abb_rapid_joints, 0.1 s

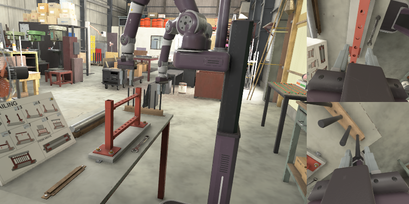R joints 43 58 37 71 0 14 -13, 346 -460 182, 0 0 -100, -50 -87 0, 32. L joints -19 28 39 93 0 20 -71, 402 70 330, 1 0 -100, -100 0 -1, 42. Torso joints 961. Base. Camera -86 1177 527, 28 -93 -24, -95 -30 5
T_ROB_R: MoveAbsJ [43.4,57.9,36.8,70.9,-0.2,14.0,-13.2], vmax, fine, tool0;
T_ROB_R: g_MoveTo 32.0;
T_ROB_L: MoveAbsJ [-19.0,27.5,39.0,93.3,0.0,19.7,-71.0], vmax, fine, tool0;
T_ROB_L: g_MoveTo 41.9;
Set_torso [960.7];
Set_base [0.0,0.0,0.0];

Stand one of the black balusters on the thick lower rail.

T_ROB_R: MoveAbsJ [43.4,58.1,36.6,70.7,-0.2,14.3,-13.2], vmax, fine, tool0;
T_ROB_R: g_MoveTo 0.0;
T_ROB_L: MoveAbsJ [-19.1,27.6,39.0,93.3,0.0,19.7,-71.0], vmax, fine, tool0;
Set_base [-0.2,0.0,0.0];
